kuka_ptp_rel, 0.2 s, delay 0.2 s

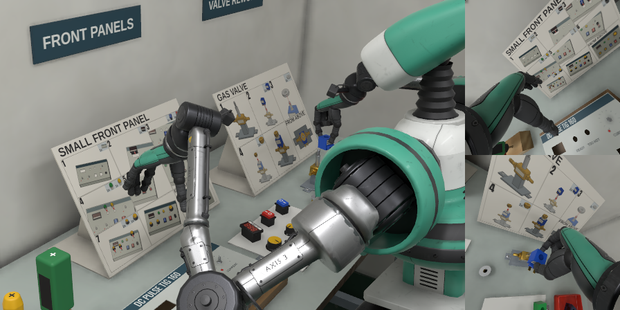R joints 125 93 -117 124 -118 67 -130, 459 -378 157, -2 -1 -100, 97 -23 -2, 14, tips 15 26 124, 15 65 125, 7 45 62, -10 43 56, -22 42 51. L joints 39 51 -12 129 48 -101 37, 469 249 210, 0 0 -100, -100 0 0, 96, tips 15 12 123, 21 -106 124, 4 -106 125, -13 -107 122, -28 -104 102. Torso joints 237. Base. Camera -283 1006 779, 56 -72 -41, -78 -62 4

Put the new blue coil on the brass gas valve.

R: PTP_REL {A1 -0.56, A2 -0.60, A3 0.25, A4 -1.96, A5 3.42, A6 -1.94, A7 -6.01}
R: GRIP(0.5)
